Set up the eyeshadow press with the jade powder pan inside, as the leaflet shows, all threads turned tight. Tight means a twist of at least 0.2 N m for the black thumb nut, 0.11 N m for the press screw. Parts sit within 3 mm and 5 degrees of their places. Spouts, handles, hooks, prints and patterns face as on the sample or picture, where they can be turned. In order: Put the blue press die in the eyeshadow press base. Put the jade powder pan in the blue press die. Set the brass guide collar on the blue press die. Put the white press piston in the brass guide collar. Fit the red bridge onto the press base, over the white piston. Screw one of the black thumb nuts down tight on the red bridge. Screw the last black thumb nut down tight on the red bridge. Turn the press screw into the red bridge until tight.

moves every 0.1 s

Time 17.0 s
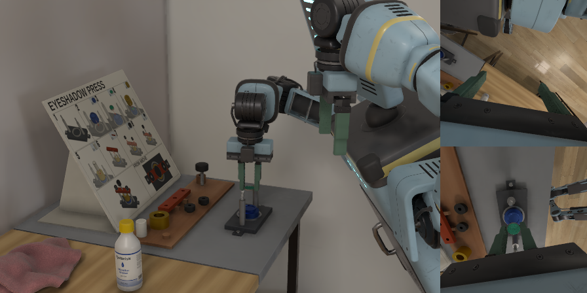C518 R519651622500600500597500476027e544606693 L549582508500600500504500400110e589556448

R499506500
R500502500
hold
hold
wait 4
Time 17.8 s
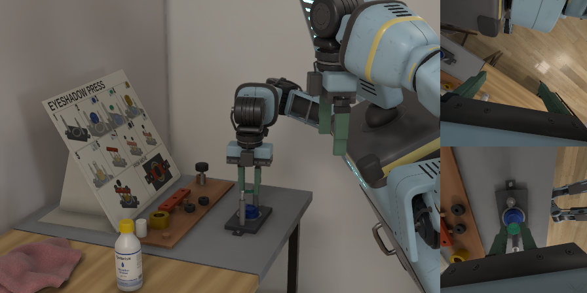C518 R519653622500600500597500476027e544607693 L549582508500600500504500400110e589556448

R500509500
R499519499
R499521499
R500517500
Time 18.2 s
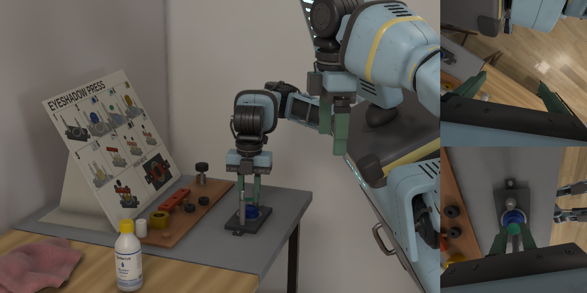C518 R519659621500600500597500476027e544610693 L549582508500600500504500400110e589556448

R500512500
R500508500
R500504500
hold
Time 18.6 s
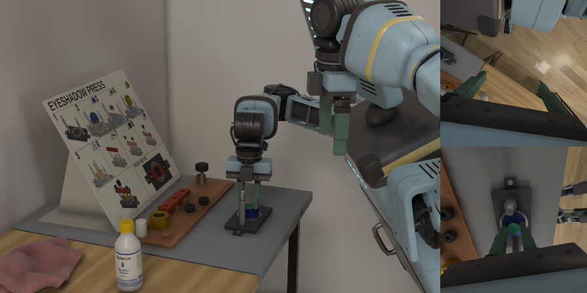C518 R519663621500600500597500476027e544612694 L549582507500600500504500400110e589556448

hold
R500502500500500500508
hold
hold
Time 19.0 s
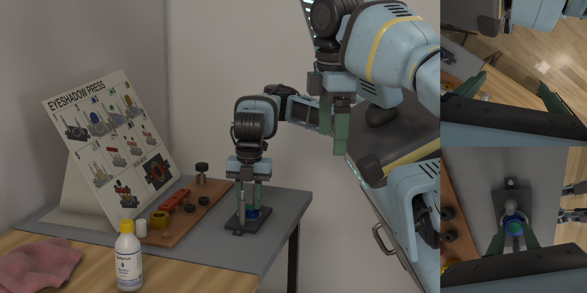C518 R518663621500600500597500476035e544612694 L549582507500600500504500400110e589556448

hold
R500496499
R497487499
R484482497500500500506
R468487494e486491487
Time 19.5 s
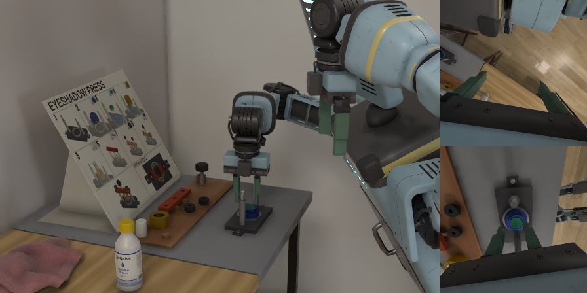C518 R516658621500600500597500476041e543610692 L549582508500600500504500400110e589556448

R456493492500500500505e481494482
R452496491e480497480
R451497490500500500505e479497477
R451497490
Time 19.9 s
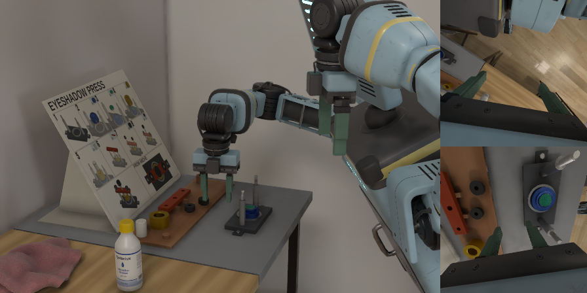C518 R495656617501600500597499476051e534608683 L549582508500600500504500400110e589557448

R451499491500500501505
R451499491
R451498491500500501505
R452498491e482498467
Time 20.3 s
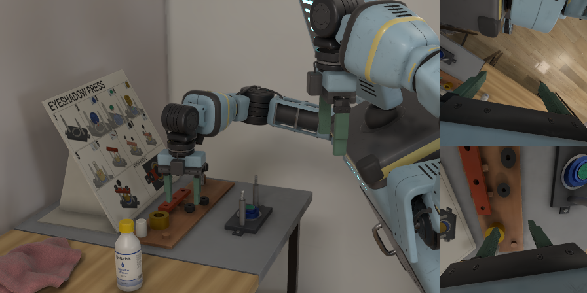C518 R474655613501600500597499476061e525608670 L549582508500600500504500400110e589557448

R461501492e485499470
R475506495e491500480
R487507498e496503491
R494506500e498502496
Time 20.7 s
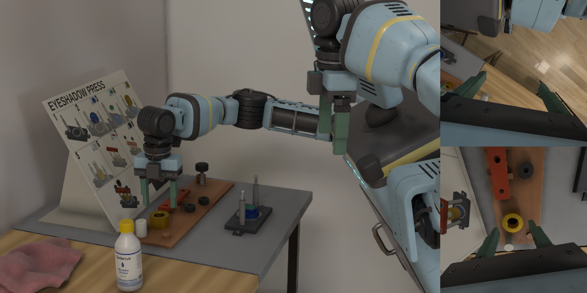C518 R462657610500600500597500476061e520608660 L549582507499600500504500400110e589557448

Re499503499
hold
hold
hold
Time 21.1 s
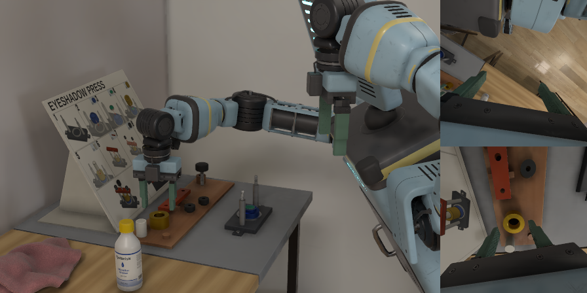C518 R462657610500600500597500476061e520609660 L549582507500600500504500400110e589557448

hold
hold
R500510500
R500520500
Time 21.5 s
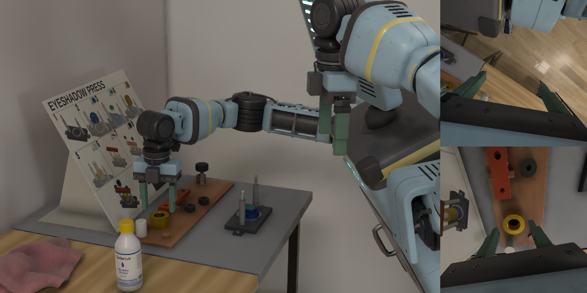C518 R462660610500600500597500476061e520609660 L549582507500600500504500400110e589557448

R500522500
R500517500
R500510499
hold
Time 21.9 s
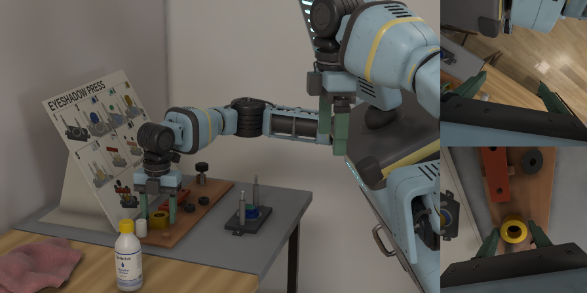C518 R462667610500600500597500476061e520613660 L549582508500600500504500400110e589557448

R500500500
R500500500500500500484
hold
hold
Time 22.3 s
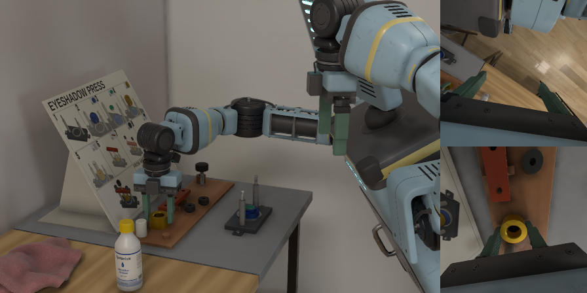C518 R462667610500600500597500476049e520613660 L549582508500600500504500400110e589557448

R500500500500500500492
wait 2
R501498500
R504490501
R509481502
R523479505e510487519
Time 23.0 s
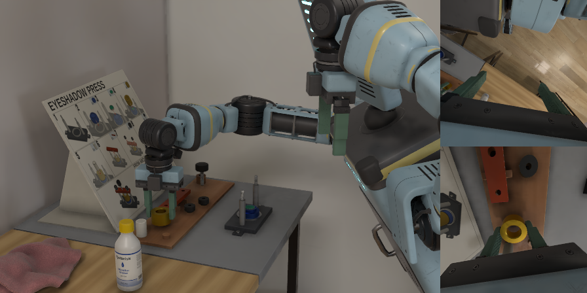C518 R464663610500600500597500476049e521612662 L549582508500600500504500400110e589557448

R538482508e516489530
R546485509e519493533
R549487509e519495530
R549486509e520492528
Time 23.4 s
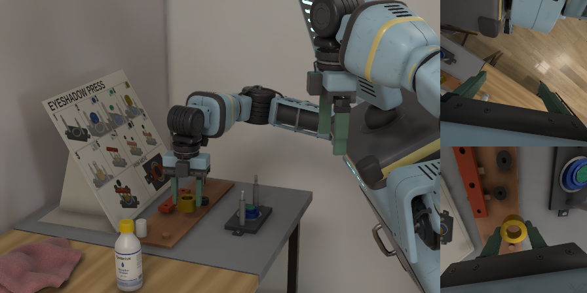C518 R482656614499600500597501476049e528608675 L549582508500600500504500400110e589557448

R549488509
R549488509
R548487509
R547488509
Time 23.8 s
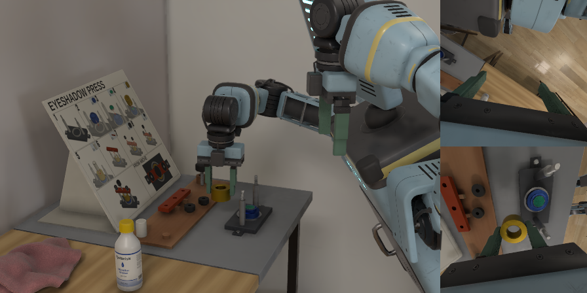C518 R503651618499600500597501476049e537606687 L549582508500600500504500400110e589557448

R544489509e520495518
R533495507500500499500e516494513
R521500504e509499507
R511501501e504502504
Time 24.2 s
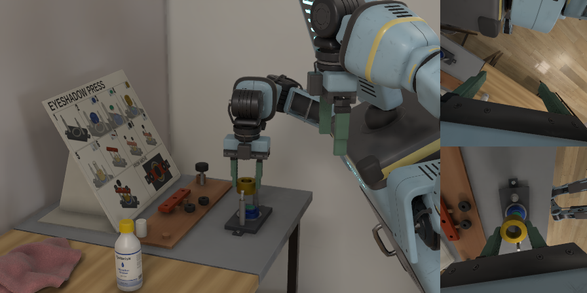C518 R518648621499600500597500476049e544605693 L549582508500600500504500400110e589557448

R504501500e501501501
Re501498501
hold
hold
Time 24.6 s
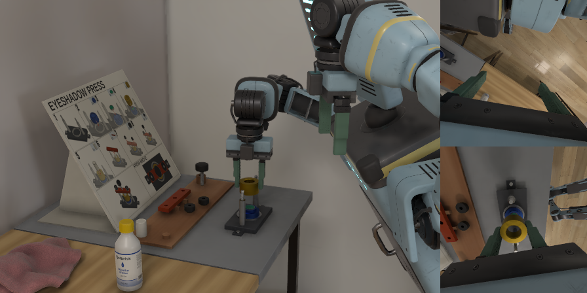C518 R519649621500600500597500476049e544605693 L549582508500600500504500400110e589556448

hold
hold
R500508500
R501518500
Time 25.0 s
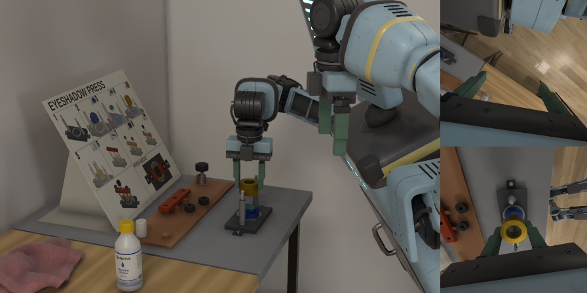C518 R519650621500600500597500476049e544605693 L549582507500600500504500400110e589556448

R501522500
R500521500
R500515500
R500509499
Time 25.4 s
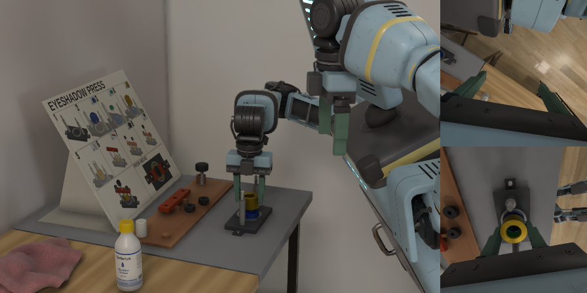C518 R519659621500600500597500476049e544610694 L549582508500600500504500400110e589556448

R501507499
R500506500
R500503500
hold
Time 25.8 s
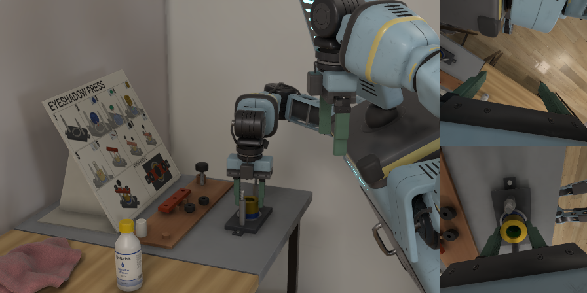C518 R519661621500600500597500476049e544611694 L549582507500600500504500400110e589556448

hold
R500502500500500500511
hold
hold
hold
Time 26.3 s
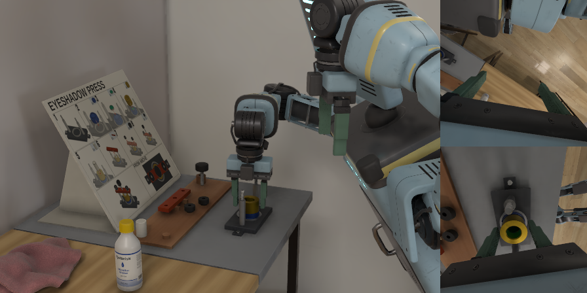C518 R519662621500600500597500476060e544611694 L549582508500600500504500400110e589556448

R500494500
R500483500
R499469500
R497458499
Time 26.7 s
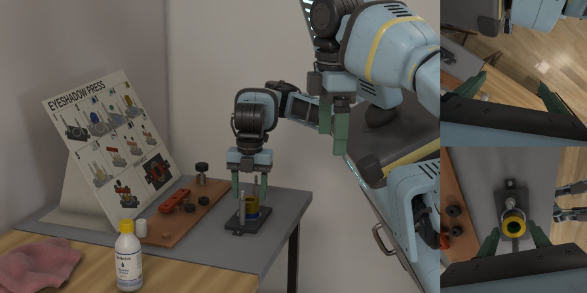C518 R519654621500600500597500476060e544608693 L549582508500600500504500400110e589556448

R487461495500500499496e493480491
R470475489
R457491485500500500496
R452502483
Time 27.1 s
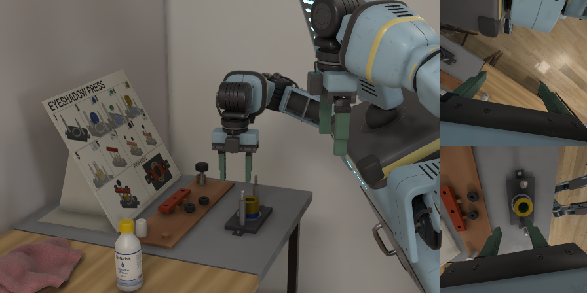C518 R507643617500600500597500476053e538602686 L549582507500600500504500400110e589557448

R451508483500500500497
R451509483e477500470
R450509482500500501496
R450508482
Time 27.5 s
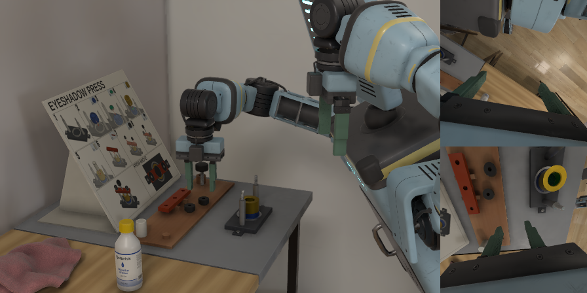C518 R486646609501600500597499476046e527603673 L549582508500600500504500400110e589557448

R451509482500500501497
R450509482
R452509483500500501496e483500458
R454508484
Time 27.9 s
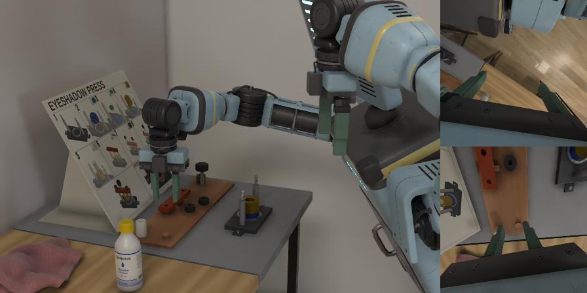C518 R465650601502600500597498476039e519604655 L549582508500600500504500400110e589557448

R460508486
R473512491
R485512495
R493509498
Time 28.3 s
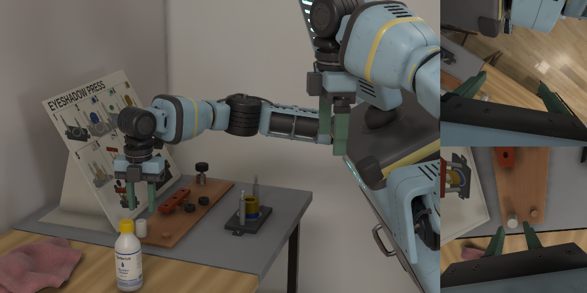C518 R453654597501600500597499476039e515607640 L549582507500600500504500400110e589557448

R497504500
R498501500
R499500500
hold
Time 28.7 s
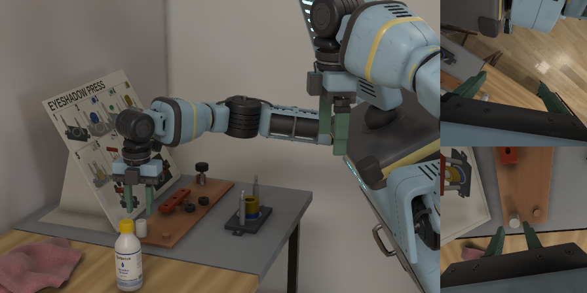C518 R452655597501600500597499476039e515607639 L549582507500600500504500400110e589557448

hold
hold
R501501500
R502502499501500501500
hold
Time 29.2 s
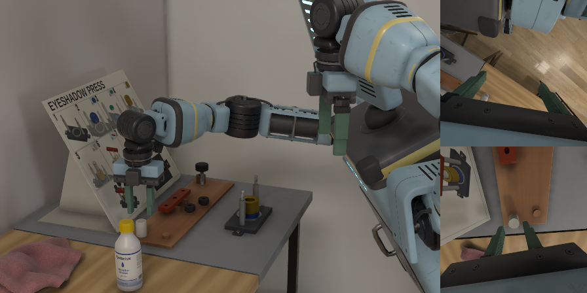C518 R452655596500600500597500476039e515607640 L549582508500600500504500400110e589557448

R500501500500500500500
R500500500
hold
hold
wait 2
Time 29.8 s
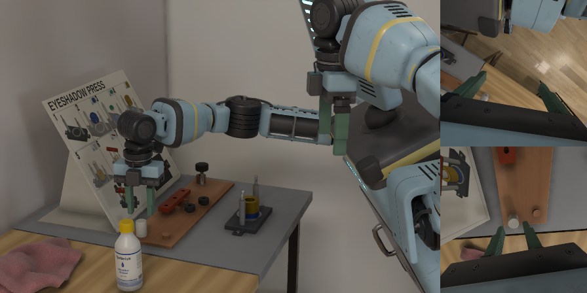C518 R452655596500600500597500476039e515607640 L549582507500600500504500400110e589557448

R500509500
R500518500
R500521500
R499516500
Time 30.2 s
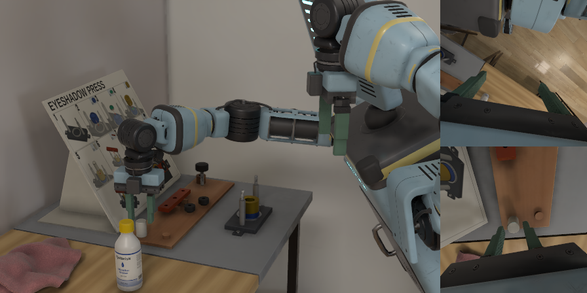C518 R452661596500600500597500476039e515611641 L549582508500600500504500400110e589557448

R500509500
hold
hold
R500499500500500500482
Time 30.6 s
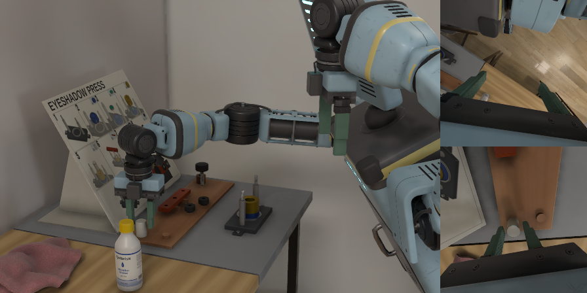C518 R452664596500600500597500476039e515612641 L549582508500600500504500400110e589557448

hold
hold
R500500500
R500499500500500500493
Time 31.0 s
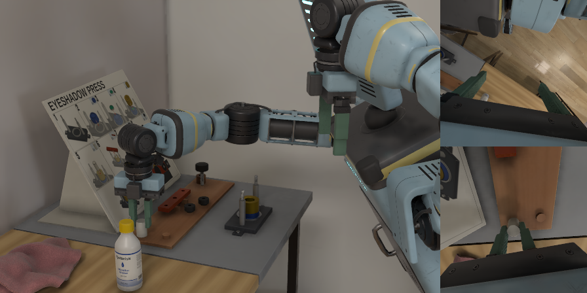C518 R452663596500600500597500476025e515612641 L549582508500600500504500400110e589557448

R503490502
R509481504
R523480509e507486528
R537483513
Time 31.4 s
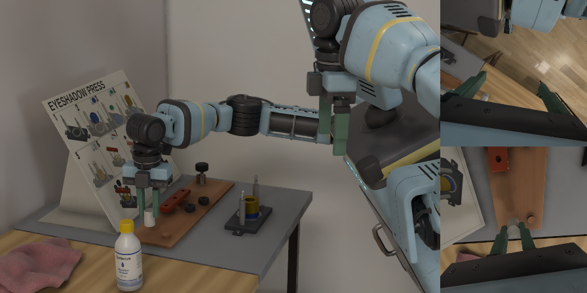C518 R459656599499600500597501476025e516608647 L549582507500600500504500400110e589557448

R545485517
R547487518
R548487518e518493540
R548487517e520492536
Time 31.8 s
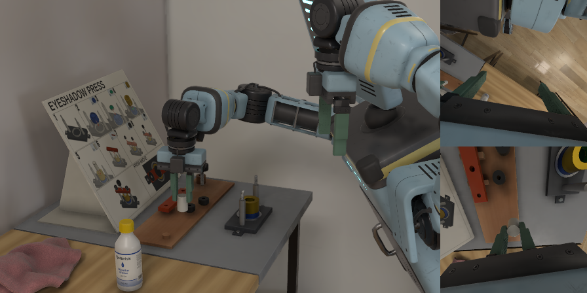C518 R479650607499600500597501476025e523605667 L549583508500600500504500400110e589557448

R548487517e521495534
R548487517e521494530
R548487518
R547486518
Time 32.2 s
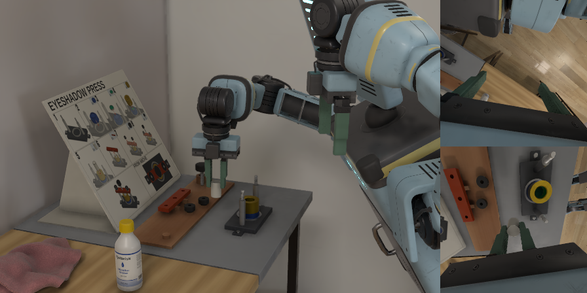C518 R500644614499600500597501476025e533602681 L549582508500600500504500400110e589556448

R547488517
R545488516
R534494513
R522500508
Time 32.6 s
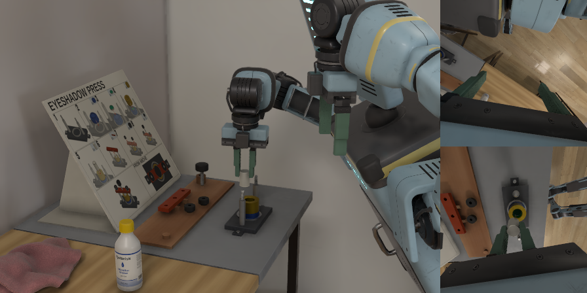C518 R517641621499600500597501476025e542602691 L549582508500600500504500400110e589556448

R511502504
R504501501
R502500500
hold
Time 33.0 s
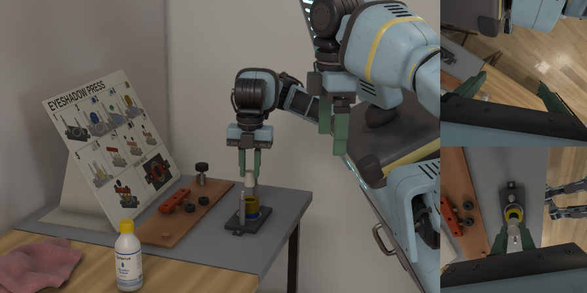C518 R519641621500600500597500476025e544603692 L549582507500600500504500400110e589556448

hold
hold
R499500500
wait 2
R500511500e501502501
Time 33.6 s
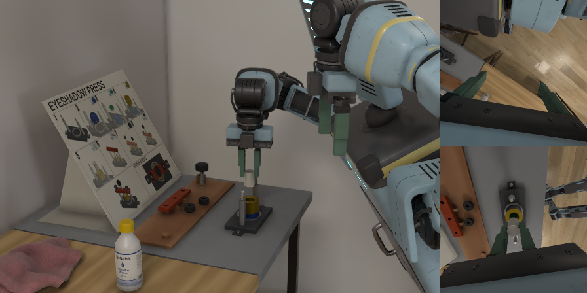C518 R519641621500600500597500476025e544603692 L549582508500600500504500400110e589556448

R499521500e501506502
R499521500e501508503
R500517500
R500514500
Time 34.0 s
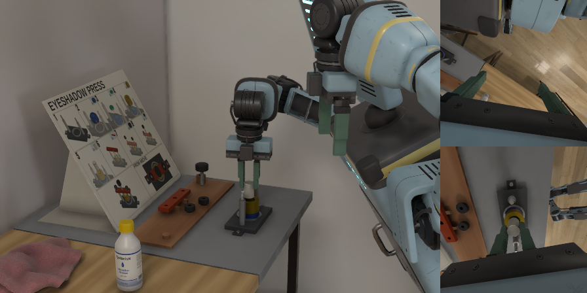C518 R519650621500600500597500476025e544606693 L549583508500600500504500400110e589557448

R500512500
R500513500
R500514500
R500509500
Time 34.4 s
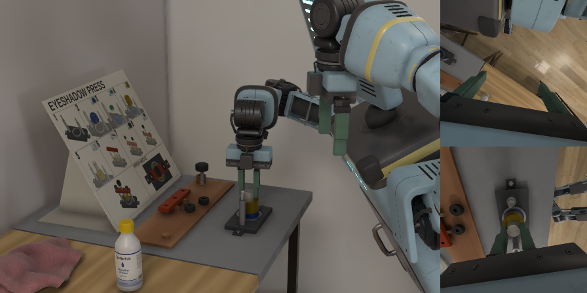C518 R519656621500600500597500476025e544608693 L549582508500600500504500400110e589557448

hold
hold
R500500500500500499512
hold
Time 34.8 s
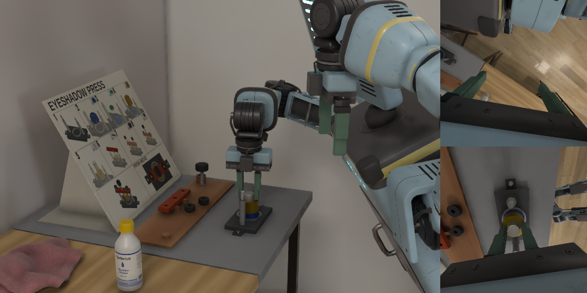C518 R519656621500600500597500476036e544609693 L549582508500600500504500400110e589557448

R500500500500500500500
hold
R500494500
R500484500
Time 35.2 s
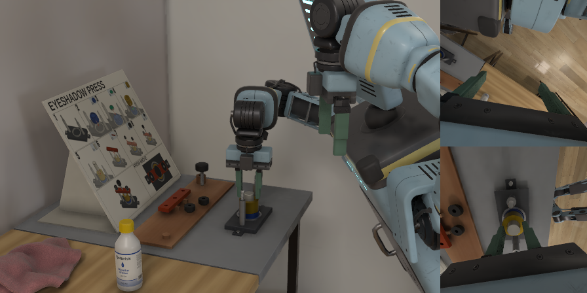C518 R519654621500600500597500476037e544608693 L549582508500600500504500400110e589557448

R492477503500501500500
R480476508500502500500
R468485513500502500503e499494498
R460500517500503500500e497499497
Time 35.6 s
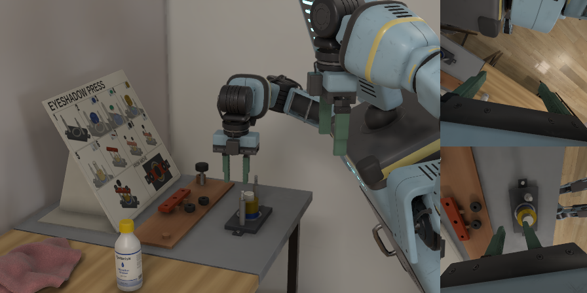C518 R508647626500600500596500473040e544605693 L549583507500600500504500400110e589557448

R456509518500504500500
R455511519500504500500
R455512519500504501500
R455512518500504501500
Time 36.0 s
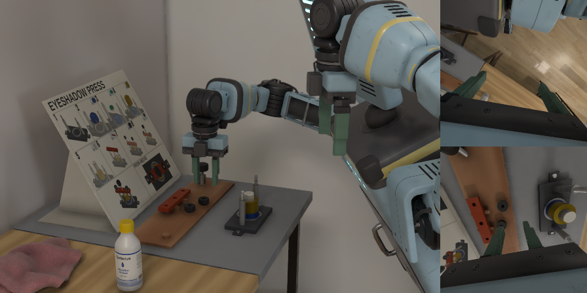C518 R489651634501600499594499467040e541608690 L549582508500600500504500400110e589557448

R455512518501503501503e487503488
R455512518501503501500e485501485
R464512515500503501500
R478514509500502501500
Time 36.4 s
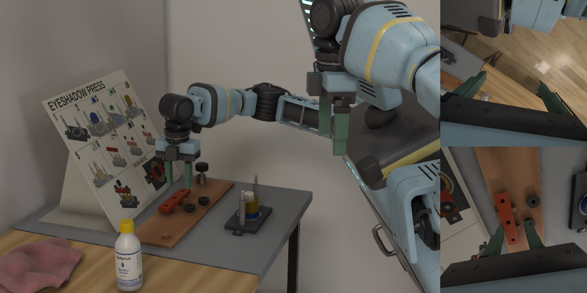C518 R472656641501600500593499463043e535609685 L549582507500600500504500400110e589557448

R489512504
R495507502
hold
hold
hold
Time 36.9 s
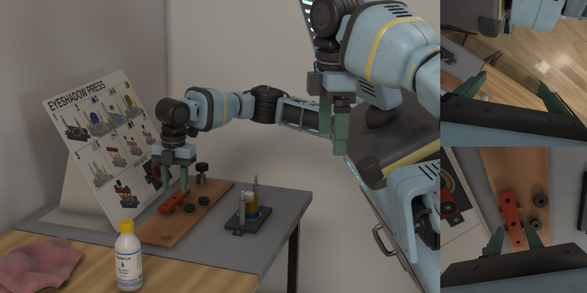C518 R470659641500600500593500463043e534611684 L549582508500600500504500400110e589557448

hold
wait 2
R500509500500501500500
R499517499
R499518500
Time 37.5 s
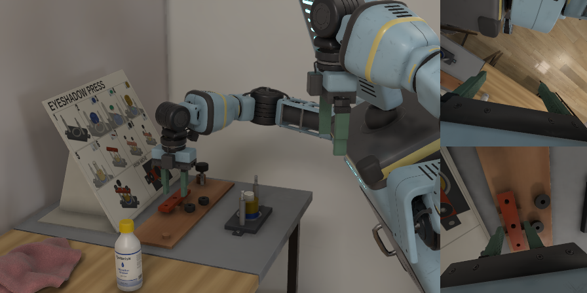C518 R470663641500600500592500462043e534612684 L549582508500600500504500400110e589557448

R500514500
R500508500
hold
R500500500
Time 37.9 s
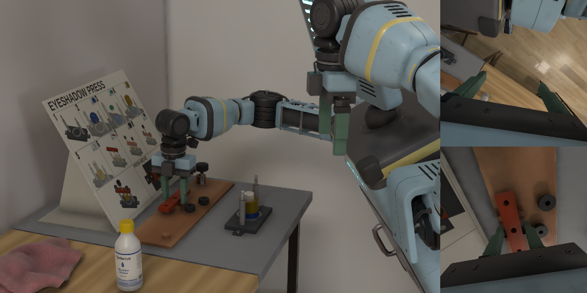C518 R470667641500600500592500462043e534614684 L549582508500600500504500400110e589557448

R500500500500500500483
hold
hold
hold
R501499500
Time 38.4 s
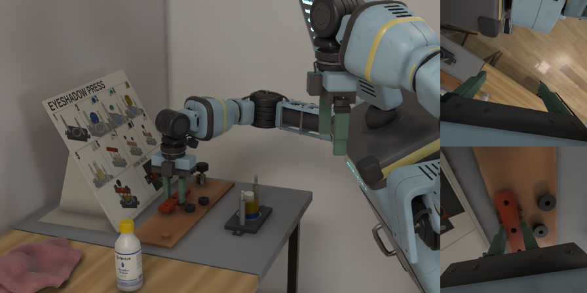C518 R470667641500600500592500462031e534614684 L549582508500600500504500400110e589557448

R503490499
R507479497500500500490
R519474492e506488506
R532473487e512486511
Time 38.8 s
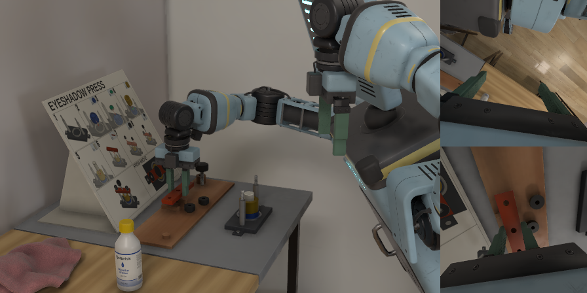C518 R474659640500600500592500462031e536611686 L549583508500600500504500400110e589557448

R539473484e512487511
R540474483
R541477483
R540475483
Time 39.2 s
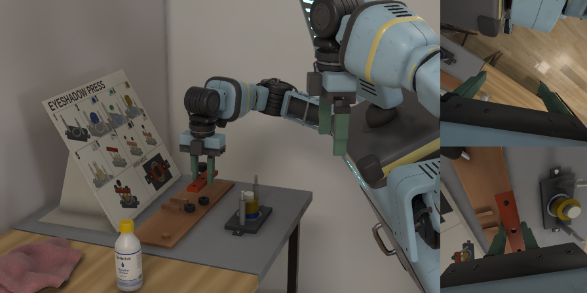C518 R491648632499600500592501462031e541606690 L549583507500600500504500400110e589556448

R541475483
R538477484500500499500e506488503
R528486488e504489501
R518495493
